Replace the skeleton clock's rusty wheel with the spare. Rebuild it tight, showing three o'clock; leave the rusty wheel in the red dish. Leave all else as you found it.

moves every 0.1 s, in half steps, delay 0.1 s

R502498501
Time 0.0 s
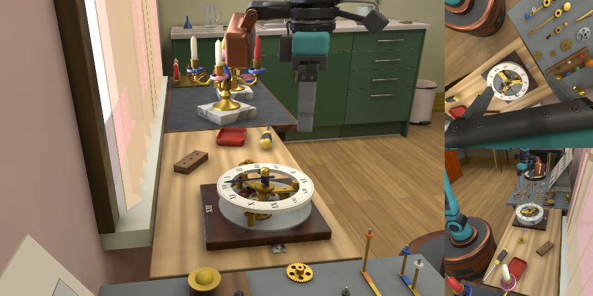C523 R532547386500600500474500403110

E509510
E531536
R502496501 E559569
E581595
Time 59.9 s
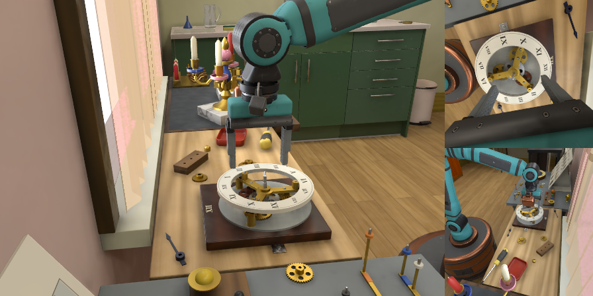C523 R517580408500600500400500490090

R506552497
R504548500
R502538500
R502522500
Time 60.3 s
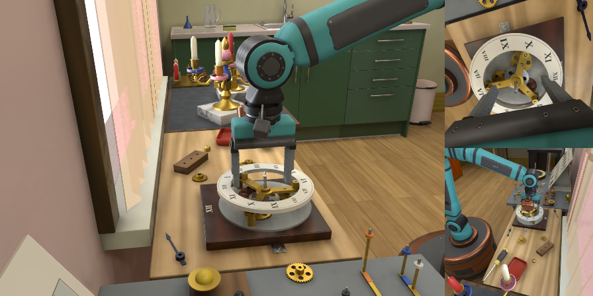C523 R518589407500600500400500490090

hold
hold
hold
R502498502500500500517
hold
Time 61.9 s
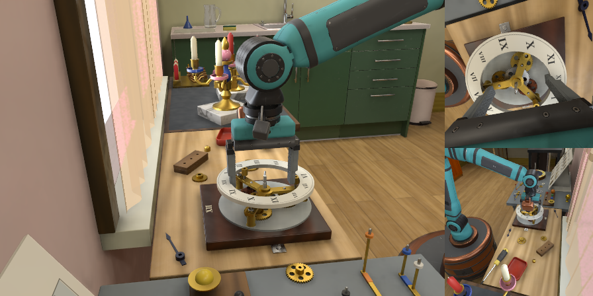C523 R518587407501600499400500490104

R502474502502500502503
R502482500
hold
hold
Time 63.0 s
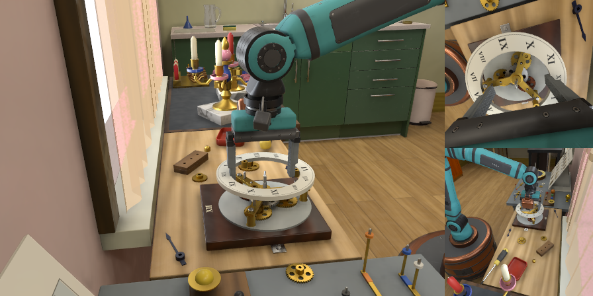C523 R517583407500600500400500490104

R501466506498498500500
R499466526498492500500
R497470554500484500500
R493480582500476500500
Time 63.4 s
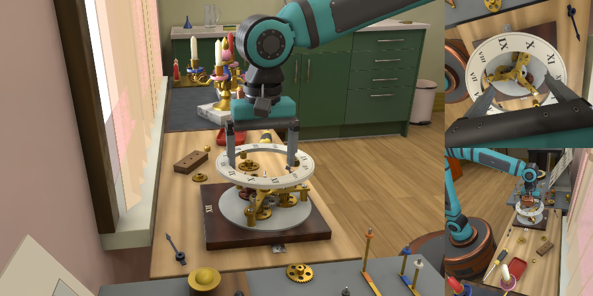C523 R517578411500600500401500486104

R490486600500472500500
R489492614500468500500
R488494621500468500500
R488496623502466501500
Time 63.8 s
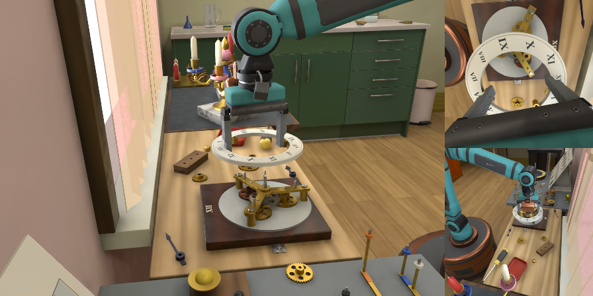C523 R515577430500600499405500467104

R487500623502466501500
R489512618502466501500
R489530612500466500500
R491558593500468500500
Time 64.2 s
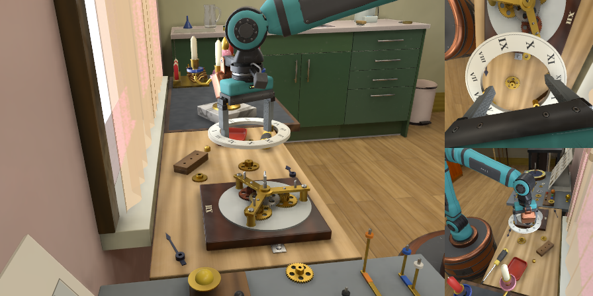C523 R512579451500600499415500448104

R493578573502468501500
R497588547502472501500
R501586526502474501500
R501574511500480500500
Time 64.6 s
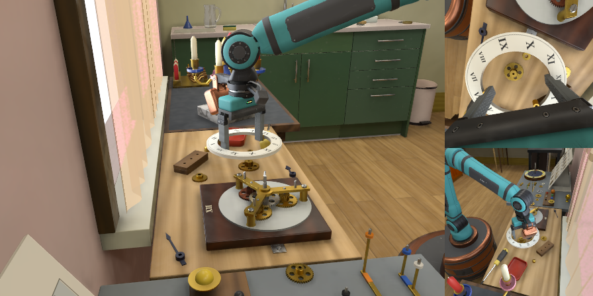C523 R511594462500600499426500433104

R502560504500486500500
R501542501500492500500
R501528499
R501512499
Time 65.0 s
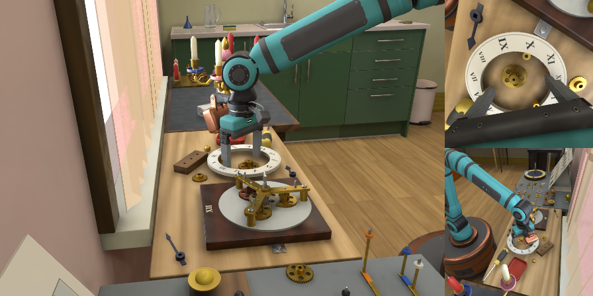C523 R511603462500600499430500428104

hold
hold
hold
R503500500500500500490
R503500500500500500490
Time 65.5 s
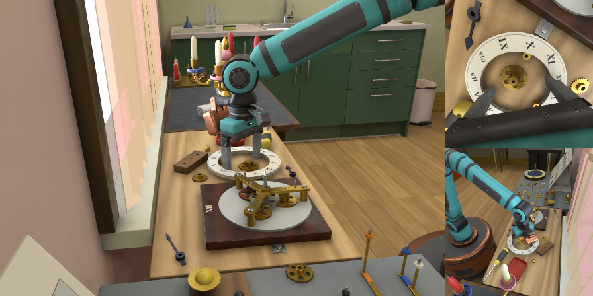C523 R511604462500600500430500428102

R501498499500500500496
hold
hold
hold
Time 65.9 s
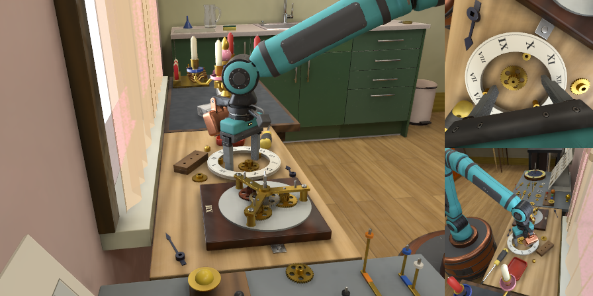C523 R511604462500600500430500428090

R501486501
R501474501
R503462500
R504454501500504500500
R507446510500518500500
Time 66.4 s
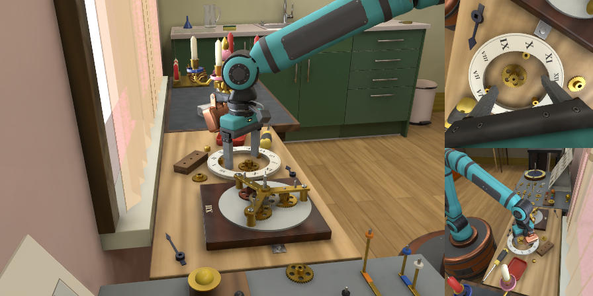C523 R511600462500600500430500428090

R514440523500538500460
R529446545500556500460
R544458569500570500460
R554472584500576500480
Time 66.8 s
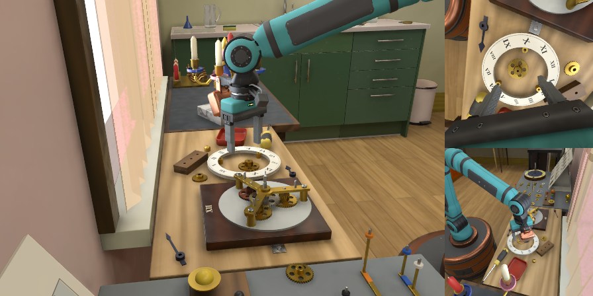C523 R514590467500600500415500447056

R556486589500576500500
R554494583500568500500
R547498574502560500500
R540498560502550498500
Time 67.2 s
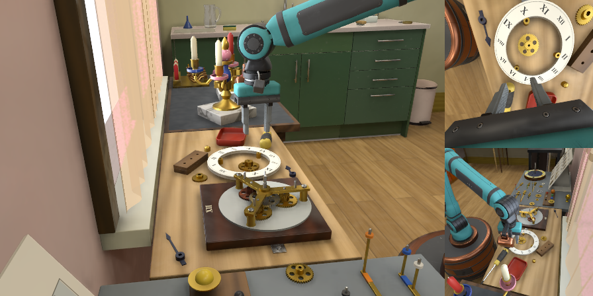C523 R524588483500600499400499490046

R531500550502542498500
R525500535500530498500
R516502523500520500500
R510500511
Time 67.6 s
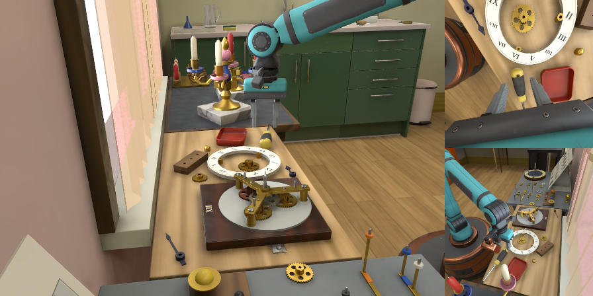C523 R529588491500600499401500515046

hold
hold
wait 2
R502498498
R501498496
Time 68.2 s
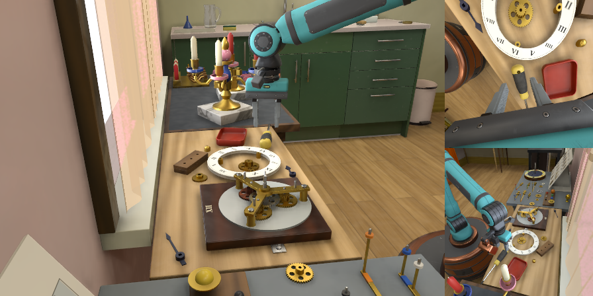C523 R530589492500600500402500518046

hold
hold
hold
R500516502
R501534504500502500500
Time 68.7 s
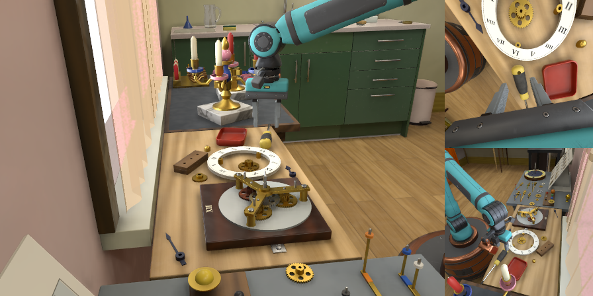C523 R530589492500600500402500518046

R501550504
R500552502
R502552498
R502548498
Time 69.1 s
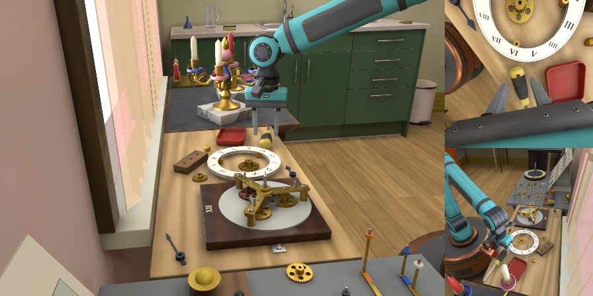C523 R529597493500600499402500518046

R502534498
R502518500
hold
R500500500
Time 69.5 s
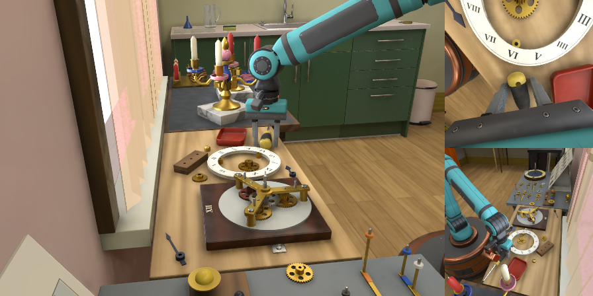C523 R529604492500600499402500518046

hold
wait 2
R502496500500500500497
hold
R502498500500500500497
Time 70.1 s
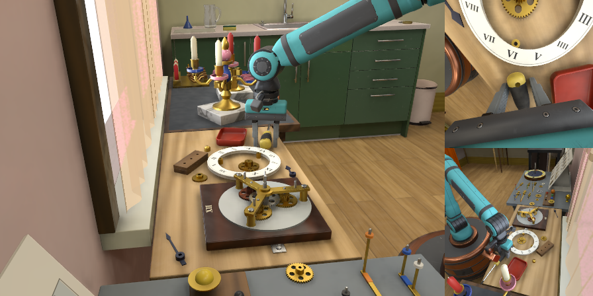C523 R529604493500600499402500518043

hold
R502498498500500500497
hold
R502496498500500500497
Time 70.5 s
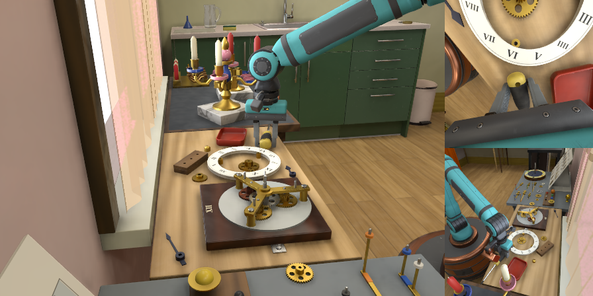C523 R529604492500600499402500518037

hold
R500498500500500500497
hold
hold
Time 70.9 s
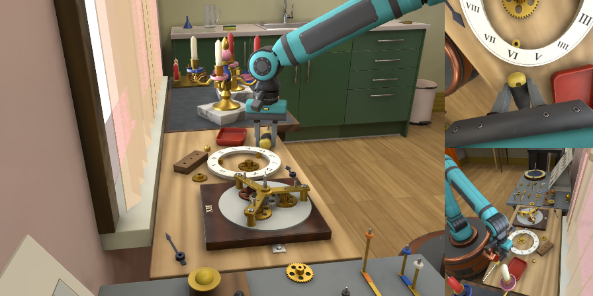C523 R529604492500600499402501518033

R502498500
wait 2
R502462498488494502500
R501424496476482504500
R501400492468452504500
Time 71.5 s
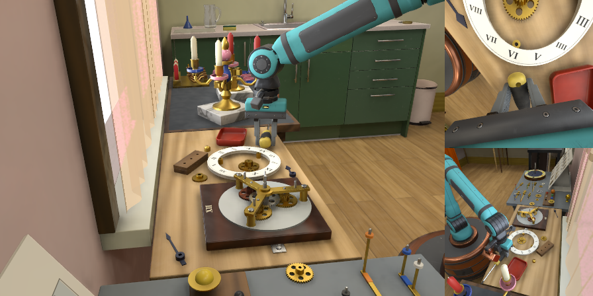C523 R529598492500600493401501515033

R500404486467422499500
R499422482468402494500
R499438482471394490500
R500450482472392487500
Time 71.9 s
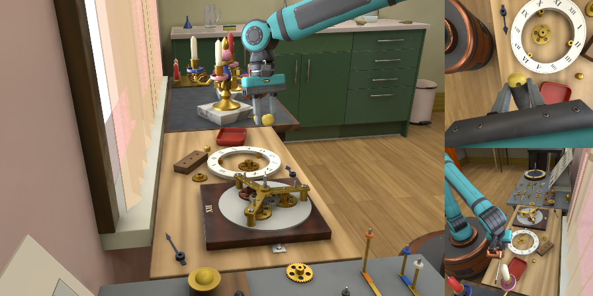C523 R529585490508597477405501470033

R501454481476390484500
R501460479481388481500
R500464479488386481500
R500476477493386485500
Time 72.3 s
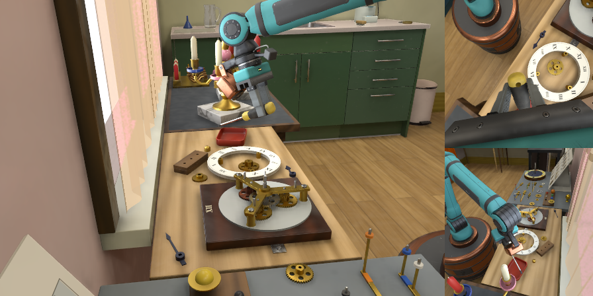C523 R529577486537591481454500411033

R501482475497384490500
R499490471498384494500
R498488468501384494500
R496480466505386488500
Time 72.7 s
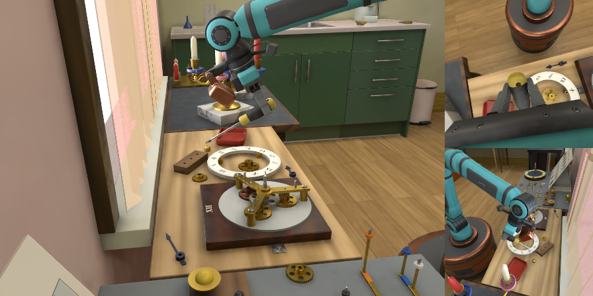C523 R529575482545589511524500403033

R496468466511390480500
R495450467522400470500
R496438471534410468500
R495436468540412472500
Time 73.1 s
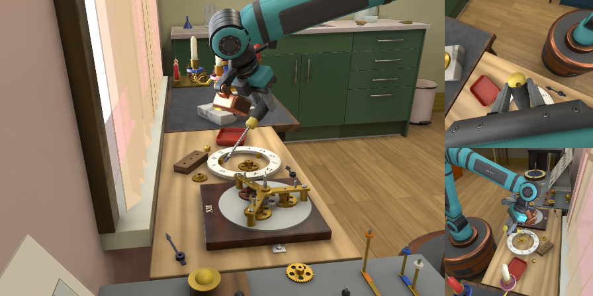C523 R527567476539578549578500437033

R494446464541406480500
R493468457529398490500
R492492456518398497500
R495518462508426500500
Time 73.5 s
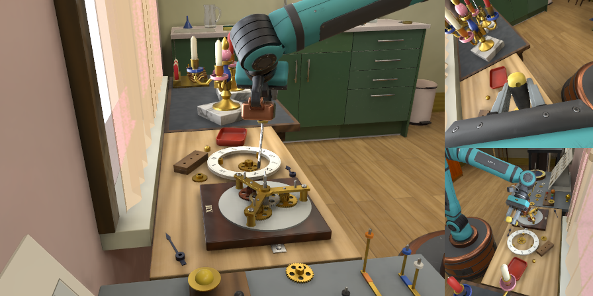C523 R526561470512563577599500485033

R498534474
R499534482
R503522484496498500500
R506504480490500499500
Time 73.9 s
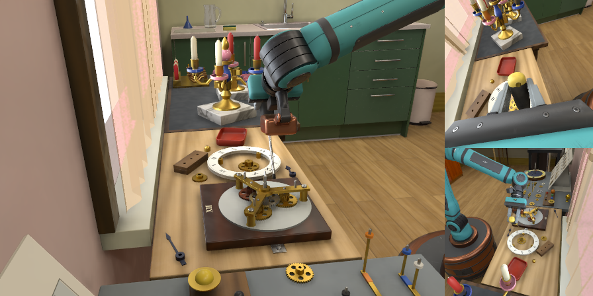C523 R525566464492561579600500510033

R506492476482500498500
R505486472472500497500
R505484468466500497500
R506482464462500496500
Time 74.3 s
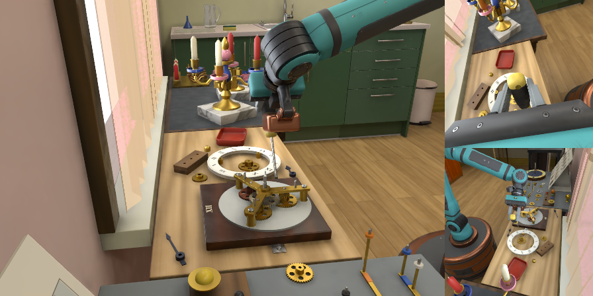C523 R526565459493572569600500510033

R506482460460500496500
R506482458458500496497
R507482454456500498500
R507484452454500497500
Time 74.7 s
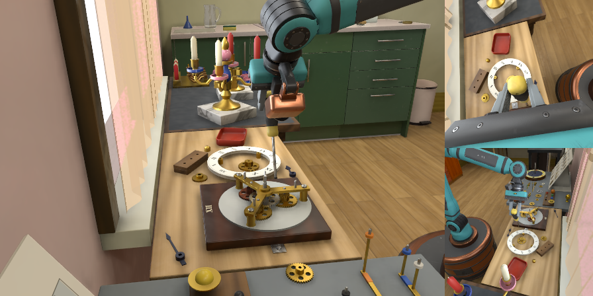C523 R527563453495585552599500510032

R507486450454500495500
R507490452456500496500
R507490454456500496500
R506492456460500496500
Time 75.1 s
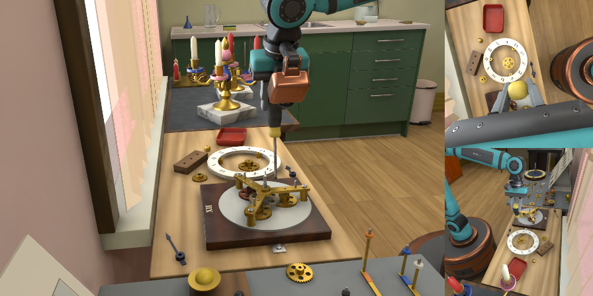C523 R528561443497597524599500510032

R506494460462500496500
R506496464466500497500
R505496468472500497500
R504496480482500498500
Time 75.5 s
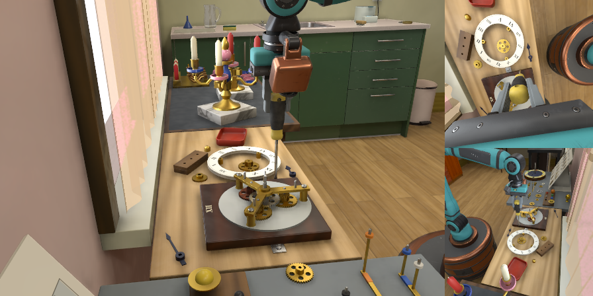C523 R528560437500600506599500510032

hold
hold
hold
R502498500498500500500
R502496500498500500490
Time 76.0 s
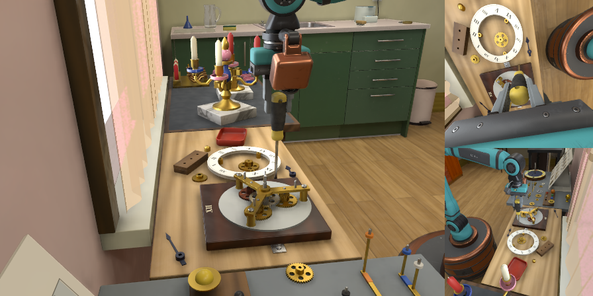C523 R528560435500600500599500510032

R502488500498500500490
R504478498498500500490
R504466498
R502458500500508500500
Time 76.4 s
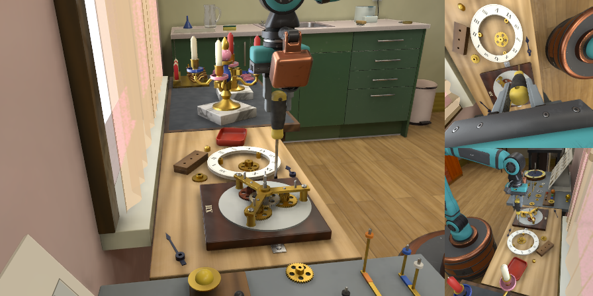C523 R529558435500600500599500510031

R496444498500540500500
R488430495500578500500
R474428485500606500500
R457436477500618500500
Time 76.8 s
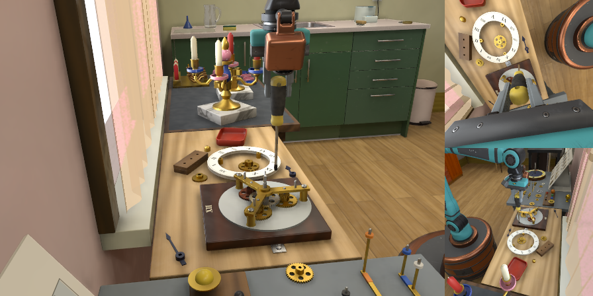C523 R527548434500600499598499480031

R440456468502622499500
R432476463500622500500
R429490462500614500500
R436498463500604500500
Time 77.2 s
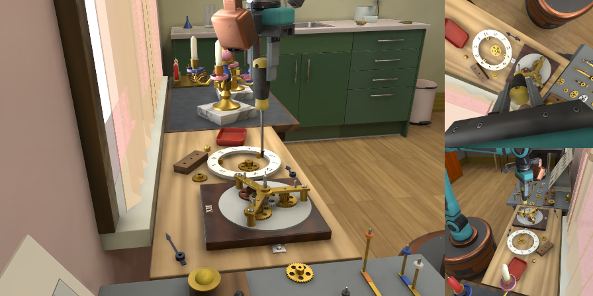C523 R518541430501600500566499424031

R451504473500584500500
R467508480502562501500
R482506489500534502500
hold
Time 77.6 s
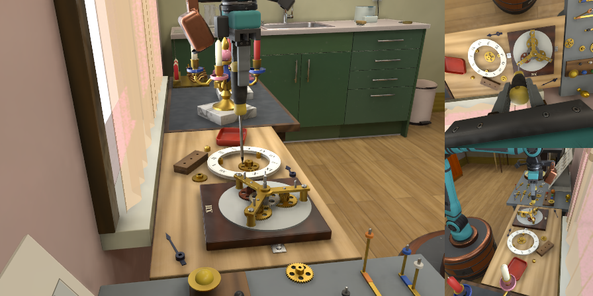C523 R507542424501600500513500401031

hold
R504498502500500500500
hold
hold
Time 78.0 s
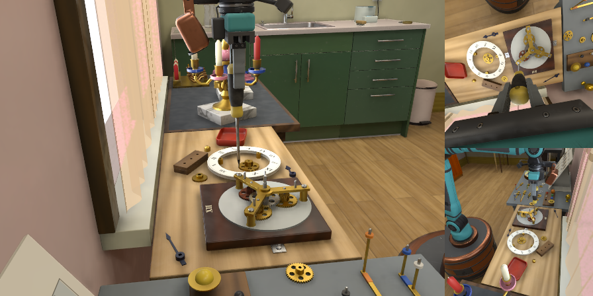C523 R507543423500600499510499400031

R502496502
hold
R504496504
R504496504
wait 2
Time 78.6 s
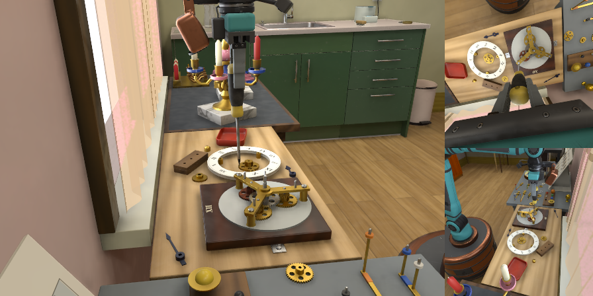C523 R507542424500600499510499400031

hold
R504512500
R506526501
R504528500502502500500
R502516500
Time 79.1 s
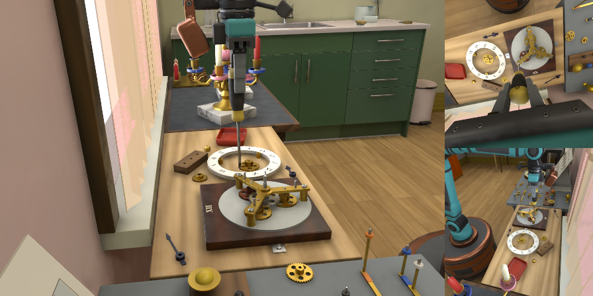C523 R507546424500600500509500400031

R502506500
hold
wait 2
R500498500
R498498500
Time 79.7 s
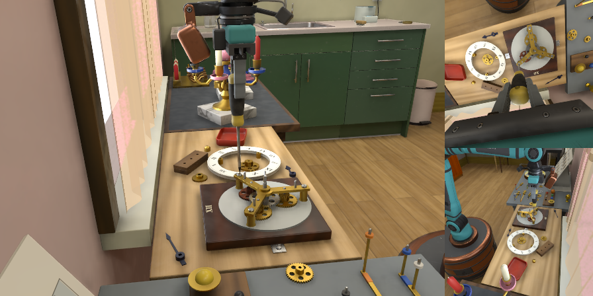C523 R507547424500600500509500400031

R496498500
R496498502
R496498502
hold
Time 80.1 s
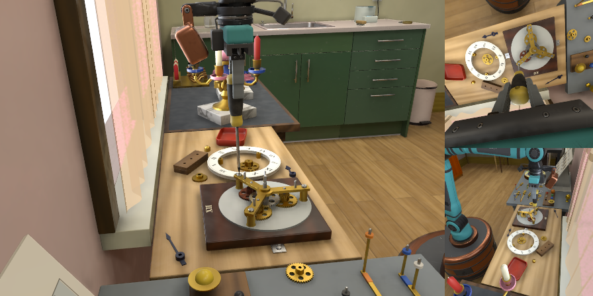C523 R506547424501600500509500400031

hold
R504500500
R506502501
hold
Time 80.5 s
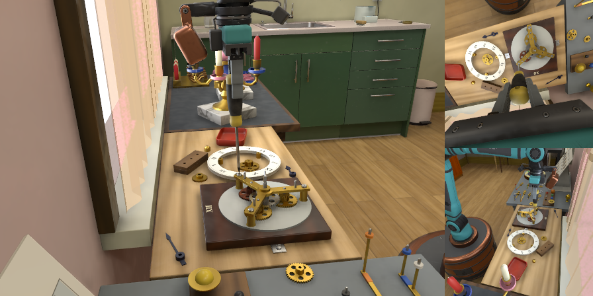C523 R506547424501600500509500400031

hold
hold
R502500502498454502500
R504502500498408502500
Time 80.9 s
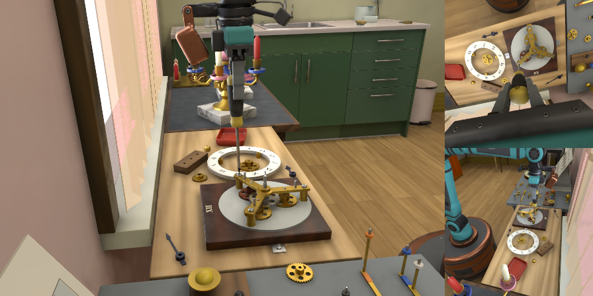C523 R507548424501600500510500400031

R504502501500376502500
R503502499500370500500
R503502499500370500500
R503502500500370500500
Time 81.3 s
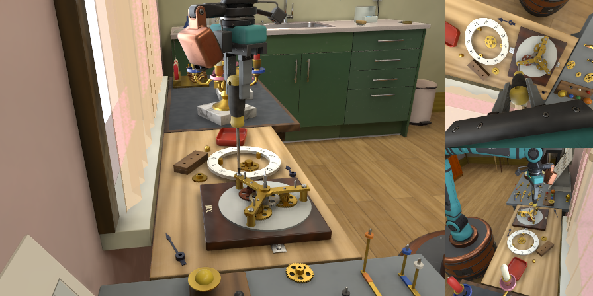C523 R507548423500600500567500425031

R506502501500370500500
R504502500500368500500
R504502501500368500500
R504502502500368500500
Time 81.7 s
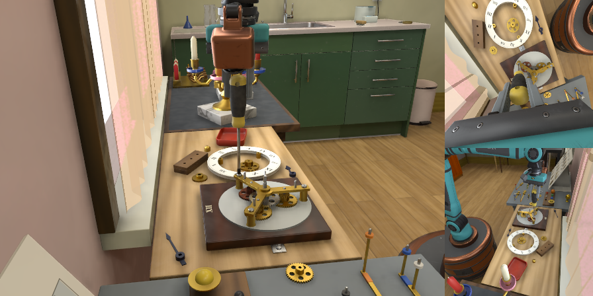C523 R507548423500600500600500507031

R504502503500368500500
R503502503501368498500
R503502502501370498500
R503502503501376499500
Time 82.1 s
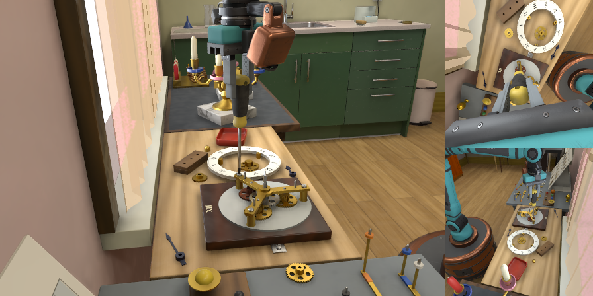C523 R508548424500600500563500577031

R504502502500414500500
R503502503500456500500
hold
hold
